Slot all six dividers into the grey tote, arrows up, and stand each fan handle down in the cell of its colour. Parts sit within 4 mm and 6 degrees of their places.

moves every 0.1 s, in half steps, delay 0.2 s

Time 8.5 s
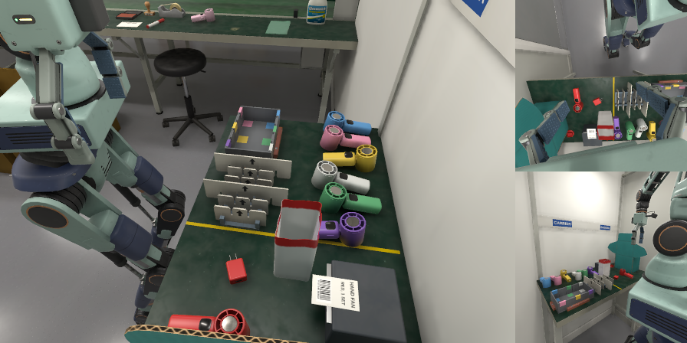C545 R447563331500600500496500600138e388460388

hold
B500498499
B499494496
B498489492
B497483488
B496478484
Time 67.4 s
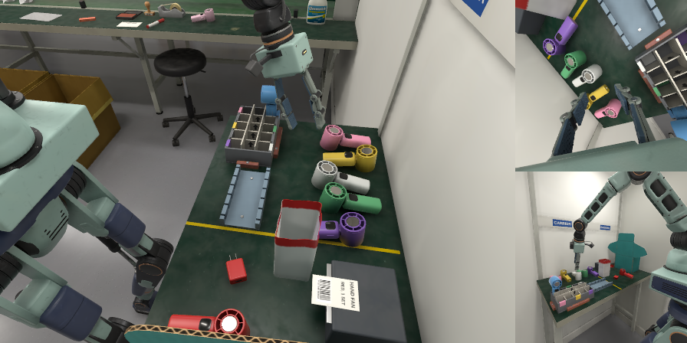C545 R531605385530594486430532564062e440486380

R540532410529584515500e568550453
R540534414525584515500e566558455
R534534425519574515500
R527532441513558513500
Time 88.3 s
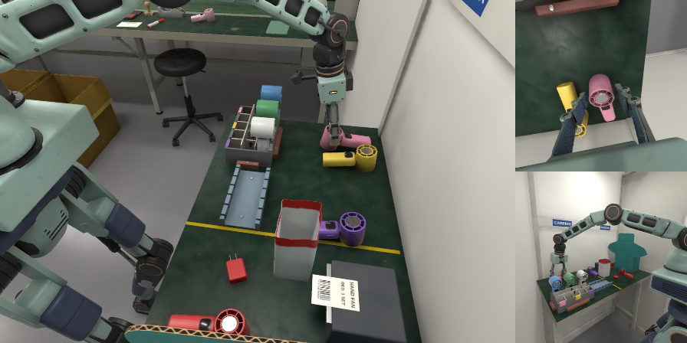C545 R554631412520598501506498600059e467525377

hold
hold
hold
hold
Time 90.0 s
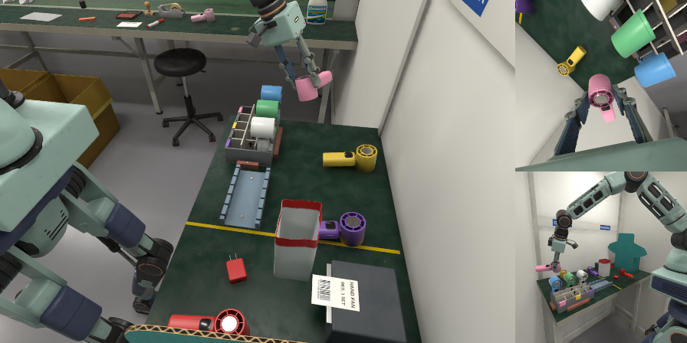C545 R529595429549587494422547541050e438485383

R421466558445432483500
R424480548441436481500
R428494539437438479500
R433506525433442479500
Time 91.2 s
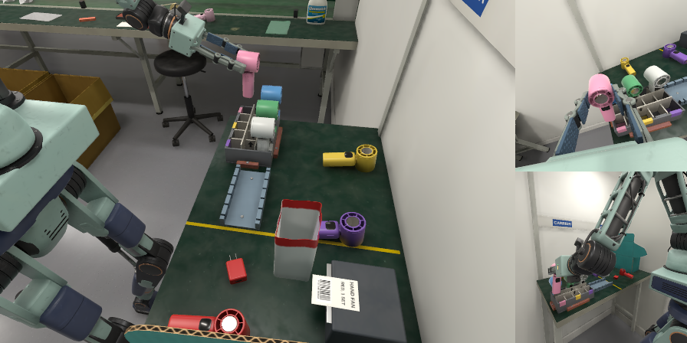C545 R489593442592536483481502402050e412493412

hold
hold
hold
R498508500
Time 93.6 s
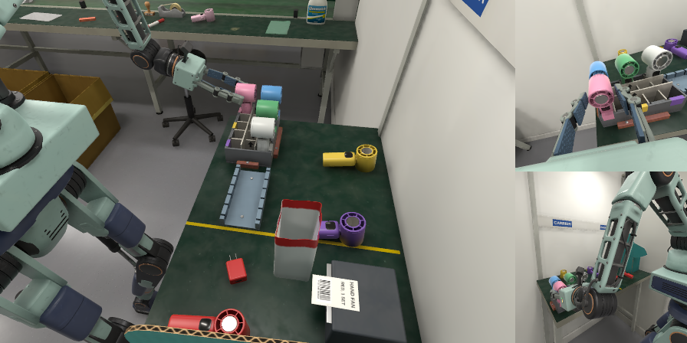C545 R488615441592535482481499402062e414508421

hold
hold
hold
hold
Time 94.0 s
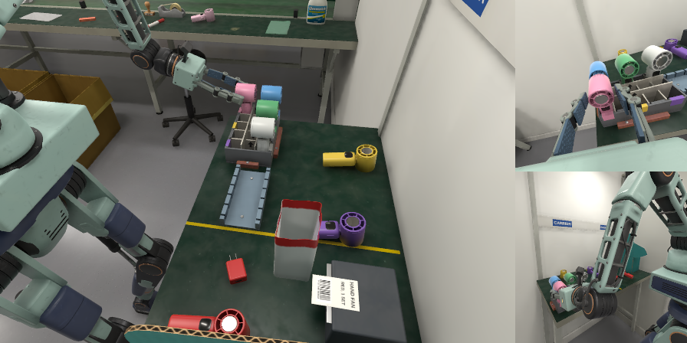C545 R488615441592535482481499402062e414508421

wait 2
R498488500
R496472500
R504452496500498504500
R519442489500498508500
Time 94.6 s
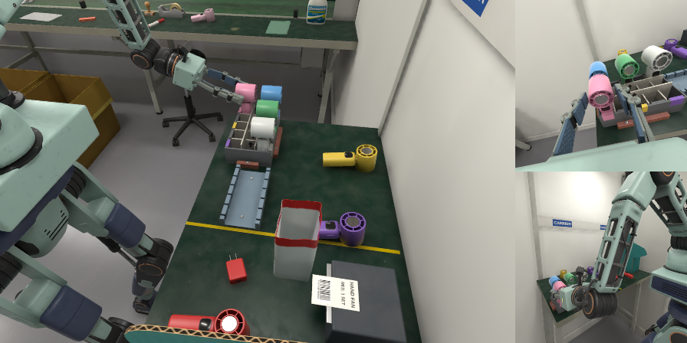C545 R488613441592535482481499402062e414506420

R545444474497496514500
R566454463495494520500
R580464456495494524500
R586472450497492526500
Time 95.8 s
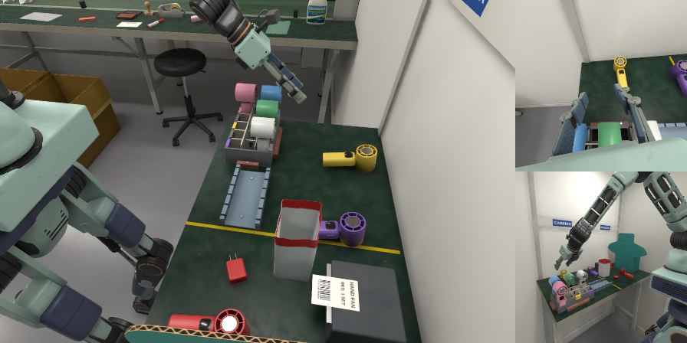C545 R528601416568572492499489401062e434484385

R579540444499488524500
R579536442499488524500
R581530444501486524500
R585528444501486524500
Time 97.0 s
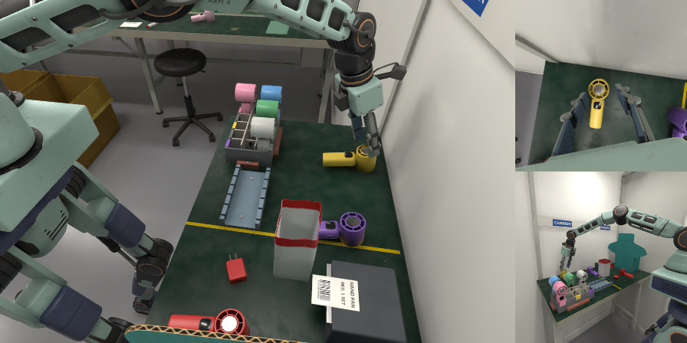C545 R567620389533594503522495403062e471520350

R502502500
R504512504
R506524506
R510534506
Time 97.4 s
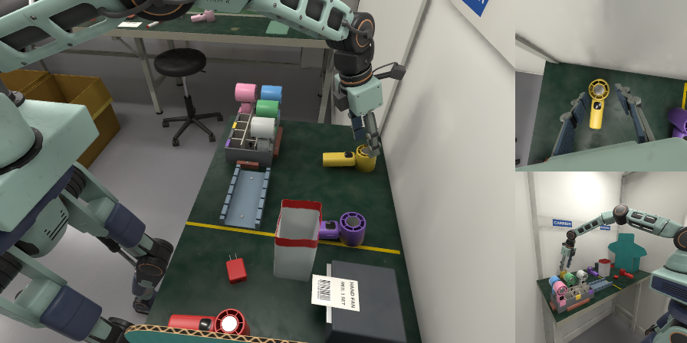C545 R568620389534594503522495403062e472520351

R512540505
R512538503
R510528500500500500478
R506514500
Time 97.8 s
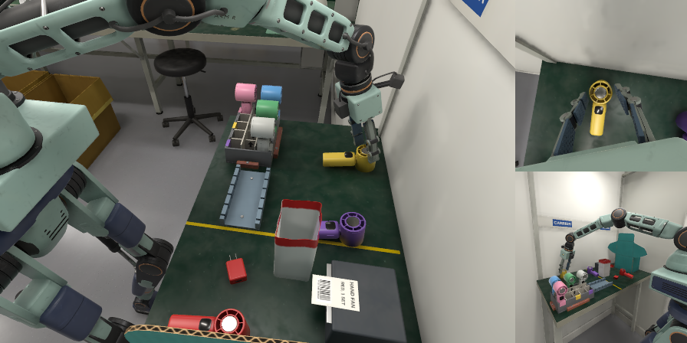C545 R570628390534594503522495403062e473528353

R502500500
hold
R500498500
hold
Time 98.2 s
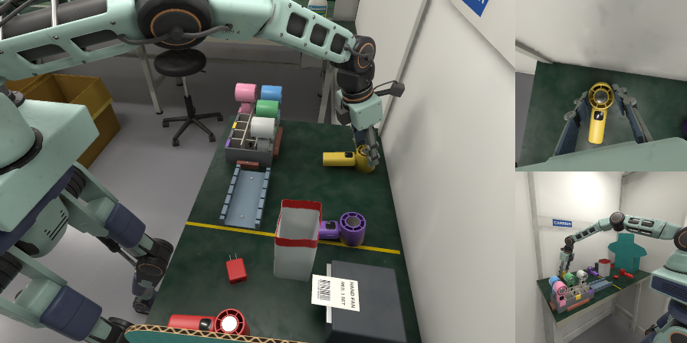C545 R571631390534594503522495403050e474529354

hold
R498484500
R496468502
R484446505498500496500
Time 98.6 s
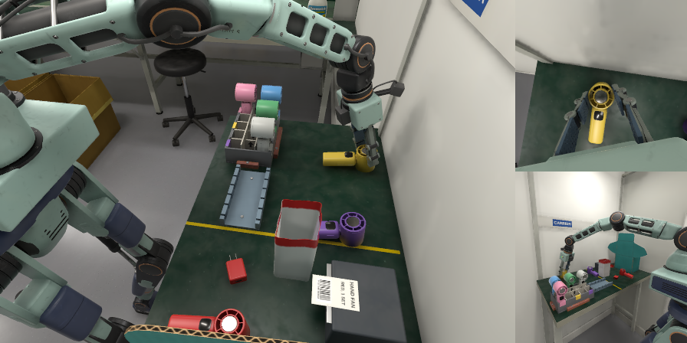C545 R570630390534594503522495403050e474529353

R467432510498498490500
R451418516499498486500
R439414519497500484500
R433414523497500484500
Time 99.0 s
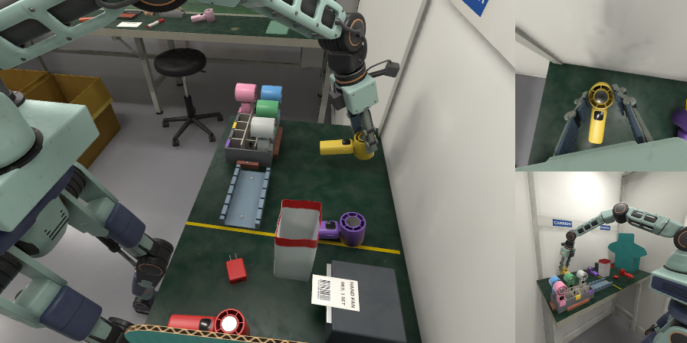C545 R566618392539592502522493403050e470517352

R433418523497500484500
R431418521497500482500
R427420521497500480500
R423426520495500480500e408424532
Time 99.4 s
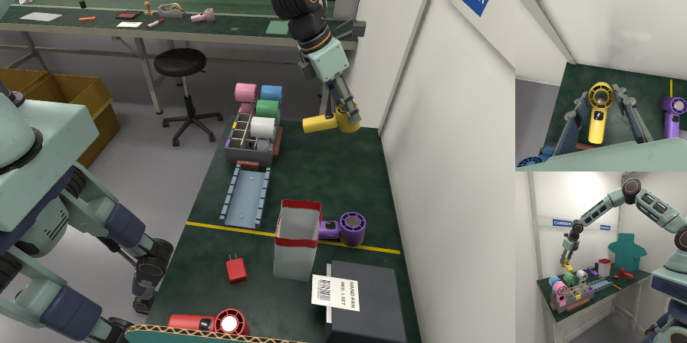C545 R550597397553585500521487403050e451488358

R419432520495500480500
R413440522497500480500
R407444522495500478500
R405456522493502474500
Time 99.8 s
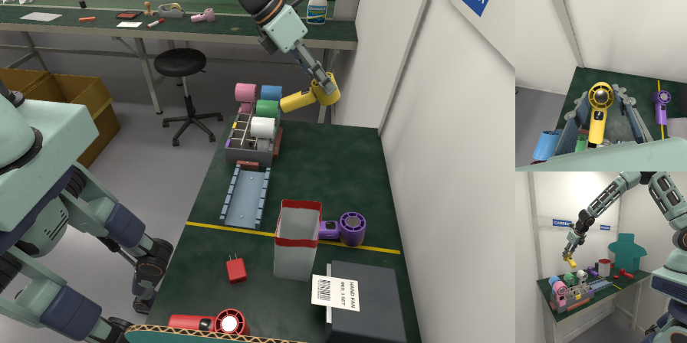C545 R532582402566575499519482404050e430472364

R405468524495502470500
R405486528494502464500
R407502530494502460500
R414516534494500456500
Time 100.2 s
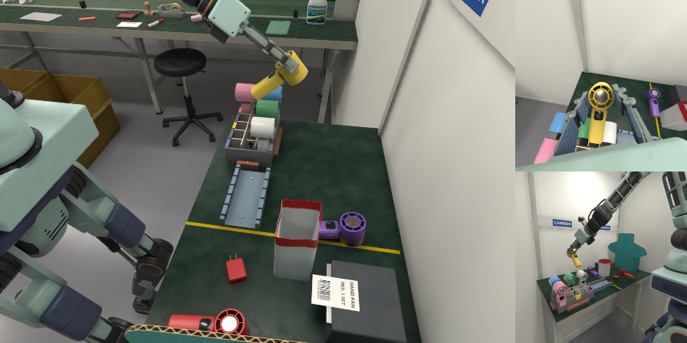C545 R511575406581558495513473405050e415467368

R424528533494502454500
R438536533494502454500
R448542534494502454500
R457548530494504454500
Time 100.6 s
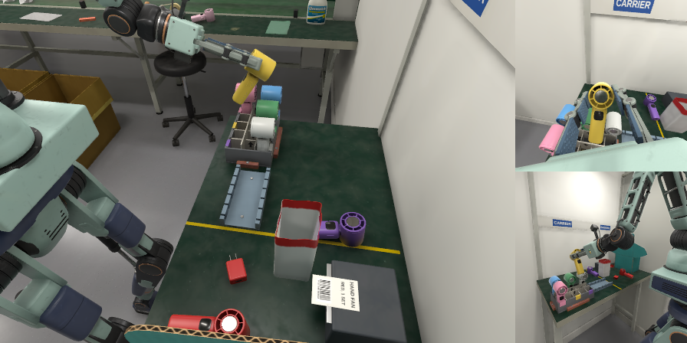C545 R495580413596527493502466406050e421477388

R463552528494504454500
R469554527494504458500e482646619
R473554523494504462500e455636604
R481544515495502476500e447596572
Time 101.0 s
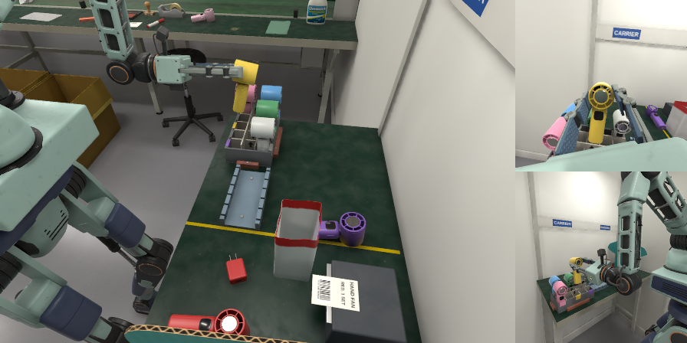C545 R487590419599494490488463408050e423507417

R494532506498500492500e458552538
R500516498500500500500e477520515
Re494506504
hold
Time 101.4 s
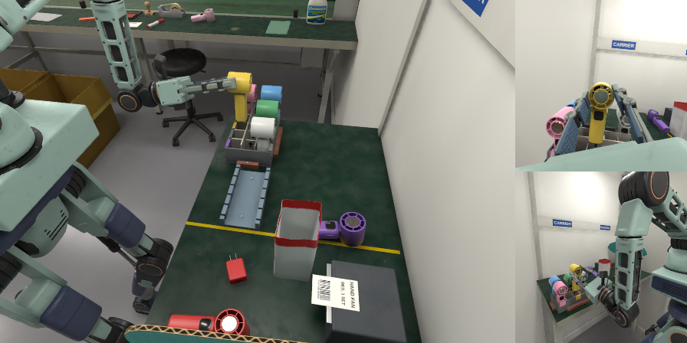C545 R485597421598481489483463409050e416521427

hold
R498506502498502498500
R496514502496506498500e485522511
R498520502e477526515
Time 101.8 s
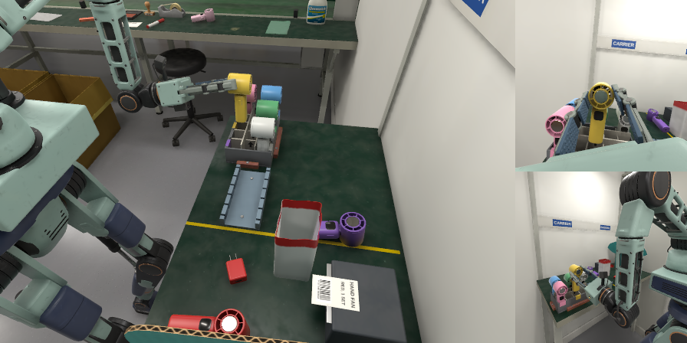C545 R484598421598481489482462409050e414522427

R500522502e481526513
R500522500500500500500e485526511
R500526500e479530513
R498534500e475538515
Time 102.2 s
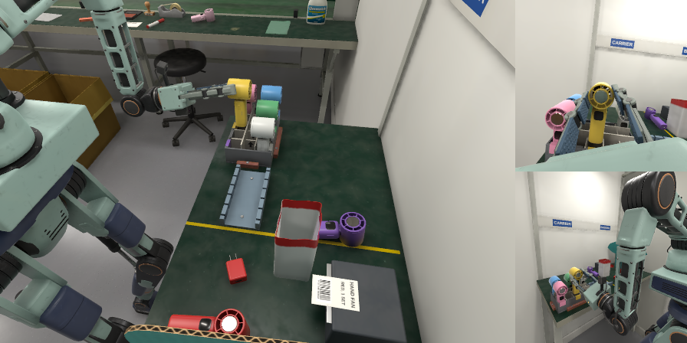C545 R484602421597480487480461410050e410527430

R498542500
R500544500
R500540500
R500530500
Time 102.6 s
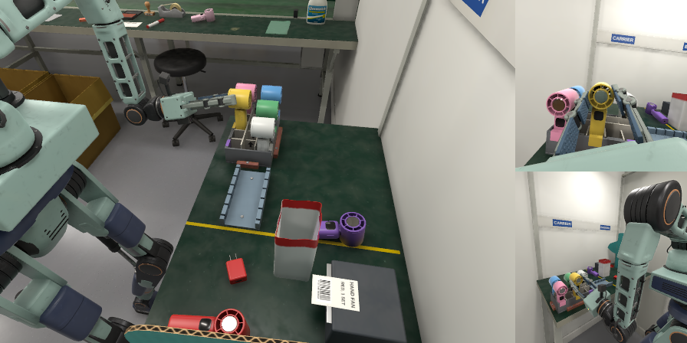C545 R484611421597480487480461410050e408536433

R500518500
R500508500
R500502500500500500512
hold
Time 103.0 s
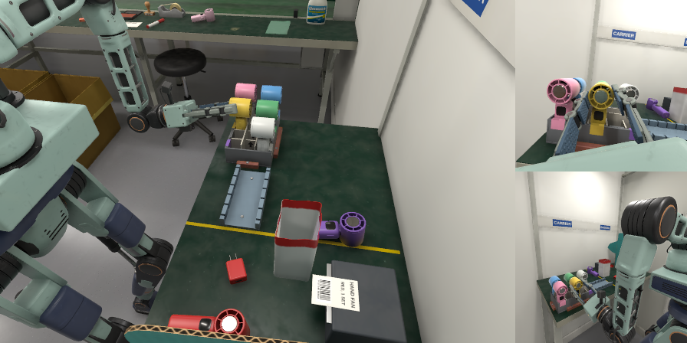C545 R484615421597480487480461410050e408541433

hold
hold
hold
hold
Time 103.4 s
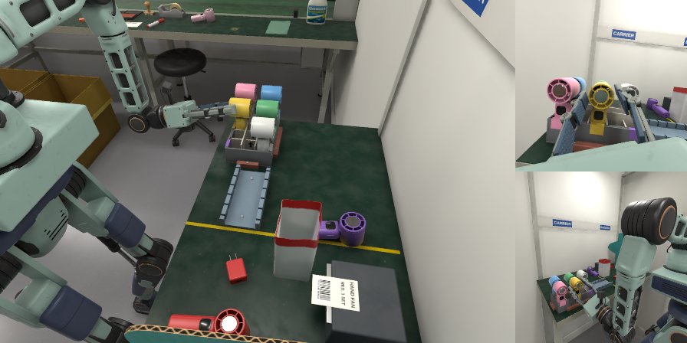C545 R484615421597480487480461410062e408541433

R492492506
R483480511
R483466511502500506500
R492456506505500514500
R514452493509500526500
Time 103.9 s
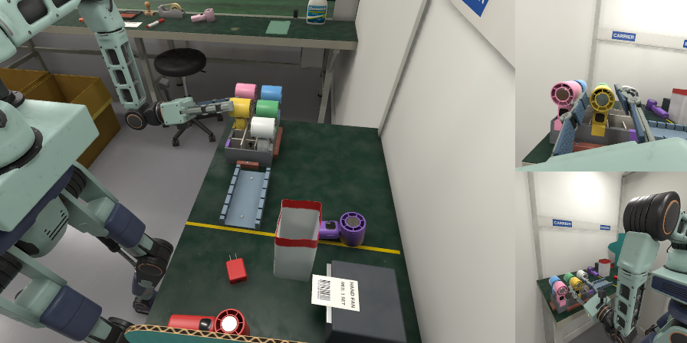C545 R482611423597482487481461410062e406535433

R535454478510500535500
R550454464512502541500
R554456458514502543500
R556460455514502543500
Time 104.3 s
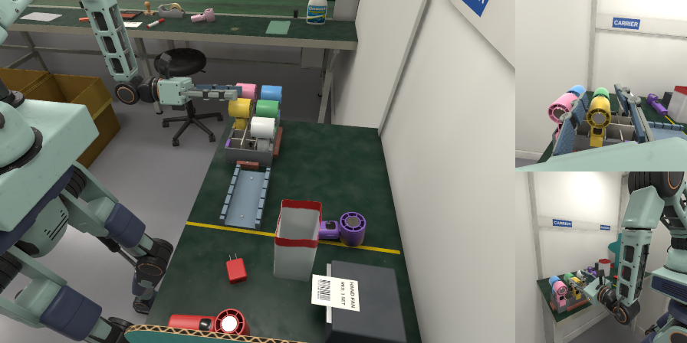C545 R488601419599507486489465407062e412508422

R558464453514504543500
R561468447512504543500
R563476443512504545500
R565482435512506545500
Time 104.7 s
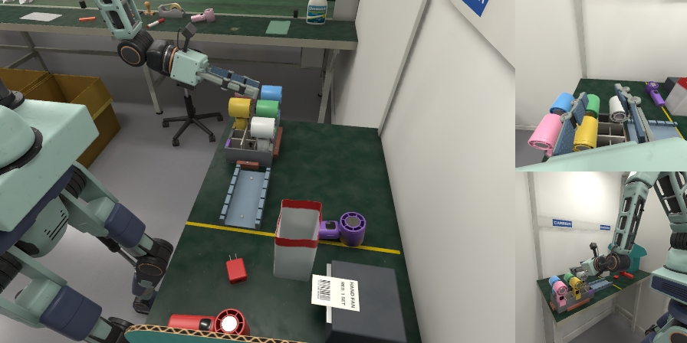C545 R500594409591540486497473404062e418482397

R569486431512506543500
R565494431510506541500
R559502433508506538500
R557506435508504534500e537498446
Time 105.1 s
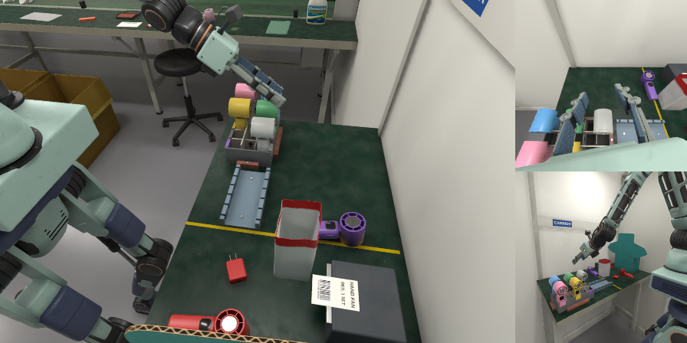C545 R514591394573567487499481402062e420471377

R553512436509504530500e553506434
R553516430507506530500e564514423
R549522428507504530500e570524417
R548526422507504530500e572532409
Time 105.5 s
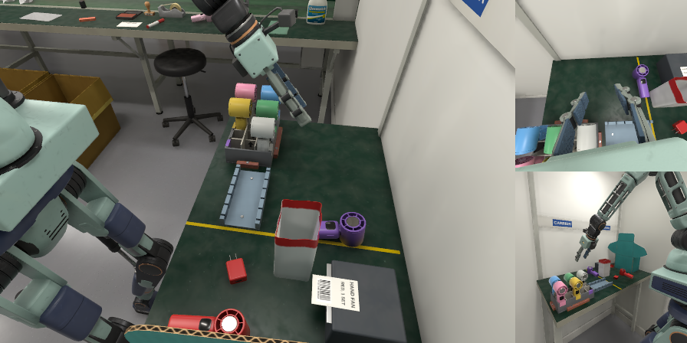C545 R526593380554583489499488401062e430472363

R548532416507506530500e574544409
R548538414507508530500
R546542412507508528500
R542546412507508526500
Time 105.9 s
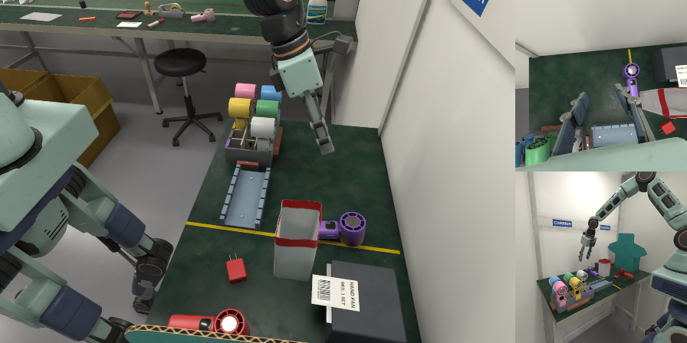C545 R537600363533594492496493400062e446482345

R536548414505508526500
R534550413505508524500
R532550423503506520500
R525544437501506516500
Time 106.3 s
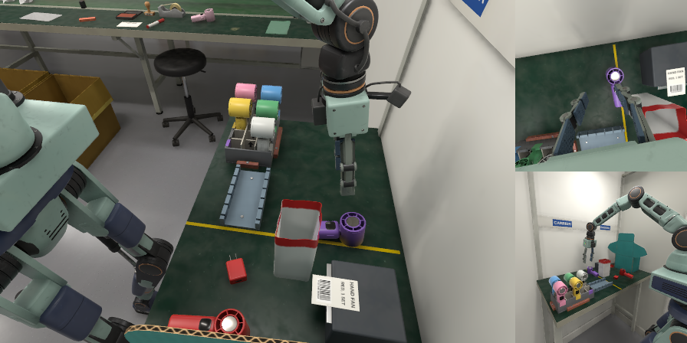C545 R544608346515599495492496400062e456494334

R516536465502504510500
R509528482
R504516494
hold
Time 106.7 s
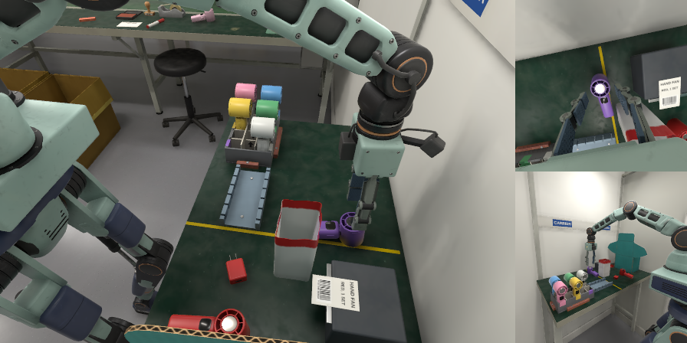C545 R548618335504600497489497401062e466511328

hold
R500500500
R500502500
R500512502
R500526504
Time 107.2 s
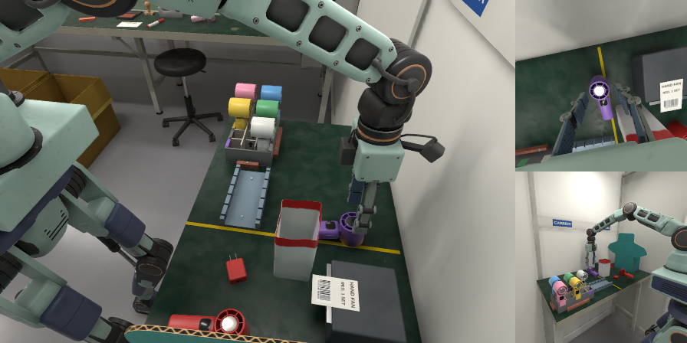C545 R548619335504600496489497401062e466511328

R502538506
R502544504
R502540502
R502530500502500500478
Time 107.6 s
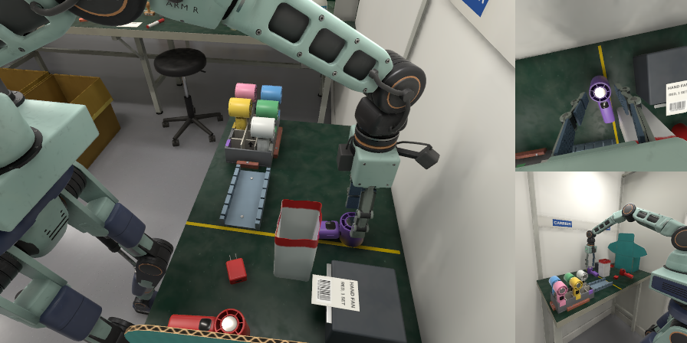C545 R549625335504600496489497401062e468515328

R500514500
R500502500500500500500
hold
hold
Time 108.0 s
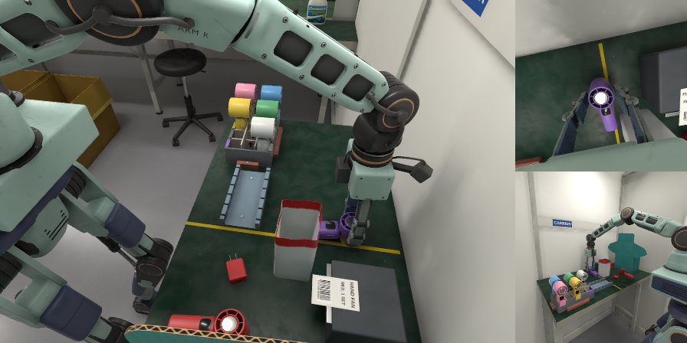C545 R549630335504600497489498401050e469518328

hold
R498486500
R496470504500500498500
R487458517498500492500
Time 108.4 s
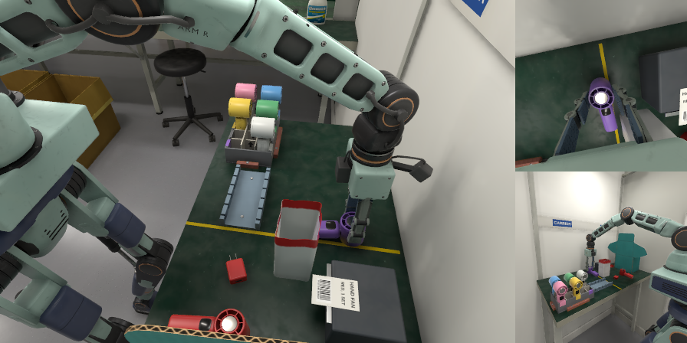C545 R549630335504600497489497401050e469517328

R474456535497500486500
R455452554495500478500
R443450565495502474500
R435450567497502476500
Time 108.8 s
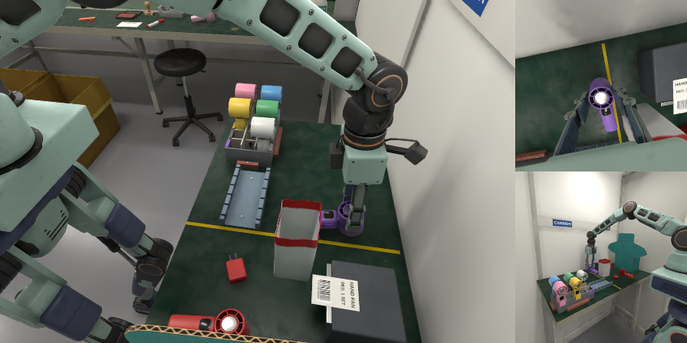C545 R546623339510599496488497401050e464507329

R433448569497500478500
R433446565497502482500
R431442565497502484500
R431442561497502486500
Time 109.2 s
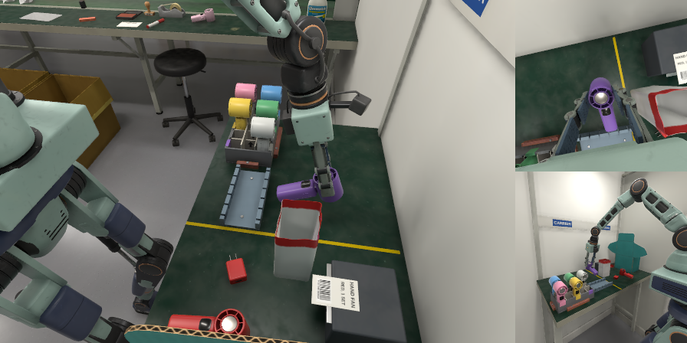C545 R532610355532594492487496401050e445481345

R431442559499502488500
R429442559499502488500
R429444557499502484500e406460542
R427448559497502480500
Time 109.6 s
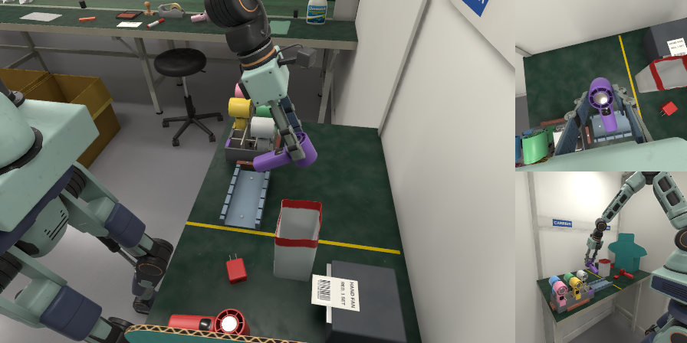C545 R517597368542590490485496401050e427469356

R425456561497502476500
R434472551495502472500
R444484545495502468500
R452494546496502464500
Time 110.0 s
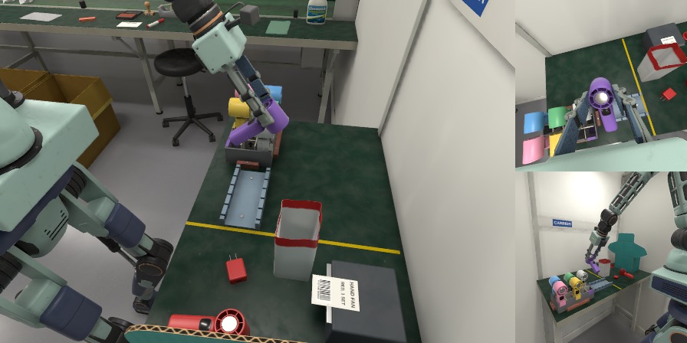C545 R501586381557581487483496401050e408463362

R458502544496500460500
R462510544494500456500
R466518540496500454500
R470522537496500454500
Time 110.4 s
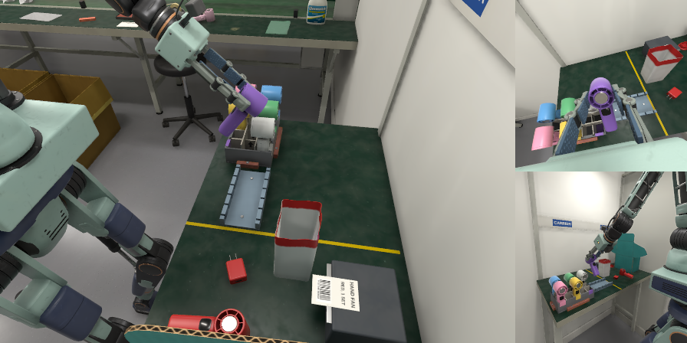C545 R491585390577562483482496402050e408466374

R472524533494500454500
R473526531494500456500
R475528527494500458500
R479526521496500466500
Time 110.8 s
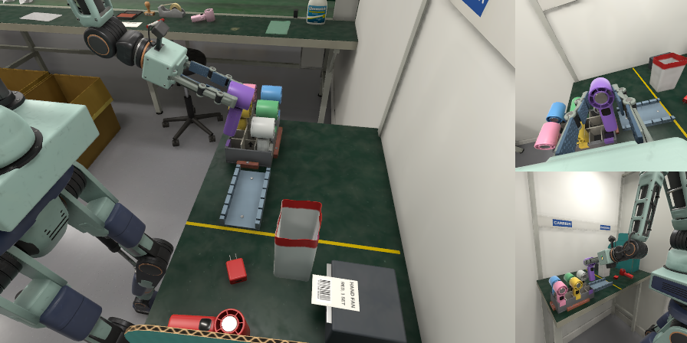C545 R485589397592535482481498402050e413478395

R487526511499500482500
R496522502500500494500
hold
R500504500
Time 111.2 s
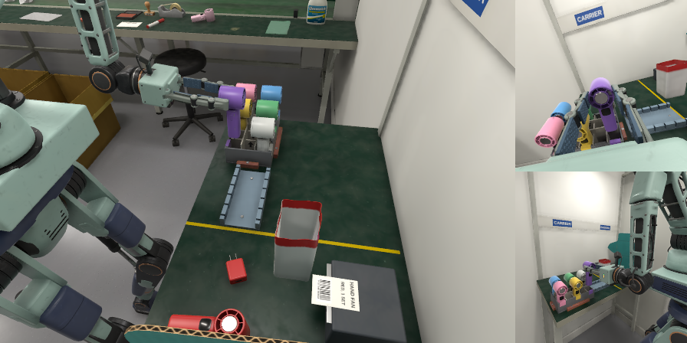C545 R481596402598511481481499402050e414501417

hold
hold
R500508500498500498500
R498516500496502498500
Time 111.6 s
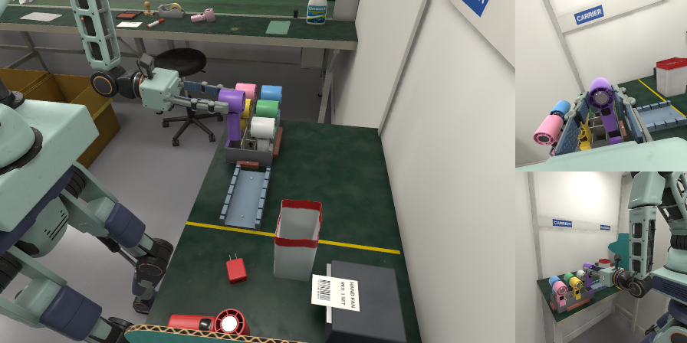C545 R481597401598511481481499402050e414501417

R498524500498502498500
R500528500
R500534500
R500540500
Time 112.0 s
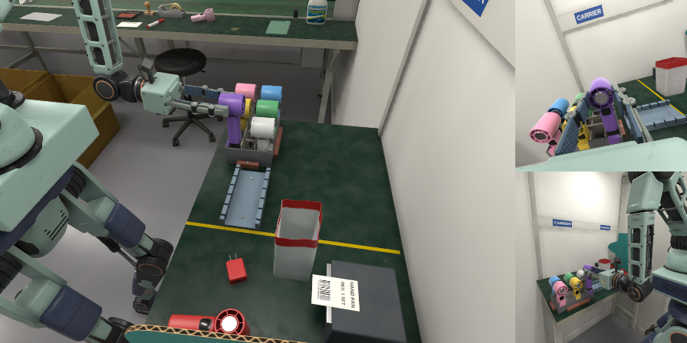C545 R480600402598509480480498402050e415505420

R500548500
R500550500
R500538500
R500524500
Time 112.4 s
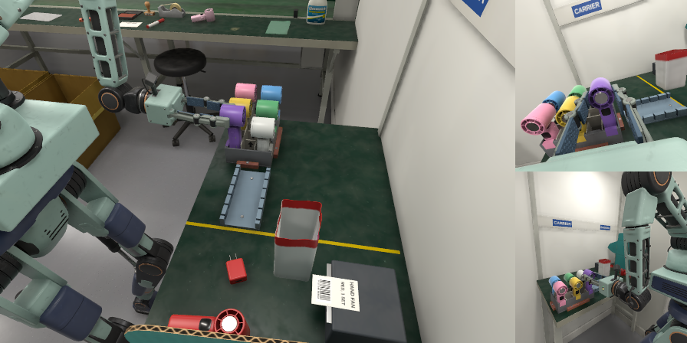C545 R480610401598509480480498402050e417517425

R500510500
R500504500500500502512
hold
R498500500500500500500
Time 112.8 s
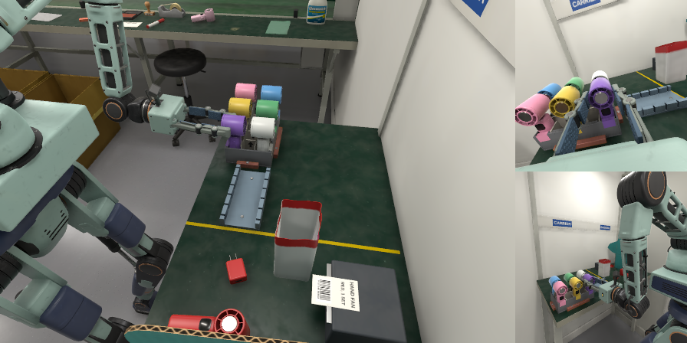C545 R480615401598509480480498402050e417521426

hold
R500500500
hold
hold
